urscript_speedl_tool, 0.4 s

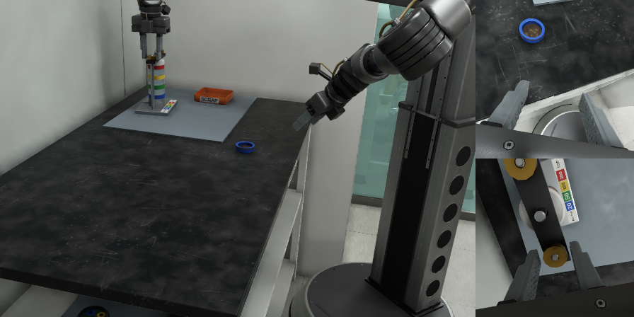R -258 368 1661, 0 100 0, 98 0 -21, 37. L 201 453 1316, -46 76 45, 70 0 72, 62. Base. Camera 1348, 2 39 92, 100 -4 0

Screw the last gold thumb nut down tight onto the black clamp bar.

speedl(in_tool([-0.001, -0.001, 0.000, -0.01, 0.01, -1.96]), a=5) # right
rq_move(169) # right
speedl(in_tool([0.000, 0.000, 0.000, 0.00, 0.00, 0.00]), a=5) # left
rq_move(111) # left
set_base([0.000, 0.000, 0.000])
